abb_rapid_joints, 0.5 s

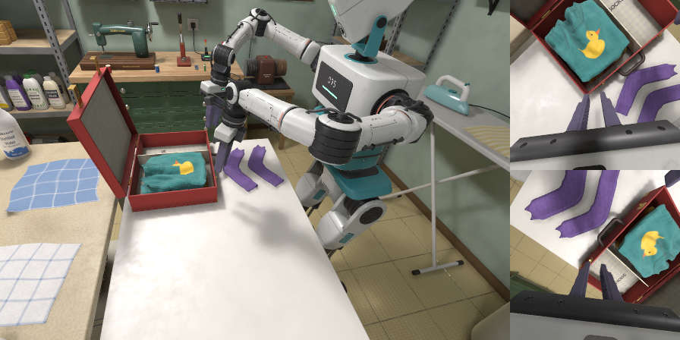R joints 115 41 -115 103 97 -72 -64, 506 -198 153, 19 0 -98, 83 53 16, 25. L joints 99 24 -97 94 -90 77 36, 512 53 142, 19 -9 -98, -56 -83 -3, 26. Torso joints 344. Base. Camera 618 729 681, -24 -74 -63, -96 26 7
T_ROB_R: MoveAbsJ [114.8,41.1,-115.3,102.9,97.0,-72.4,-63.6], vmax, fine, tool0;
T_ROB_R: g_MoveTo 25.0;
T_ROB_L: MoveAbsJ [99.4,24.2,-97.4,94.1,-90.3,77.1,36.0], vmax, fine, tool0;
T_ROB_L: g_MoveTo 26.1;
Set_torso [343.5];
Set_base [0.0,0.0,0.0];

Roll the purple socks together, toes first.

T_ROB_R: MoveAbsJ [115.2,42.9,-115.9,107.2,98.6,-73.1,-70.5], vmax, fine, tool0;
T_ROB_R: g_MoveTo 28.0;
T_ROB_L: MoveAbsJ [99.7,23.4,-97.6,97.9,-88.6,79.8,56.7], vmax, fine, tool0;
T_ROB_L: g_MoveTo 26.0;
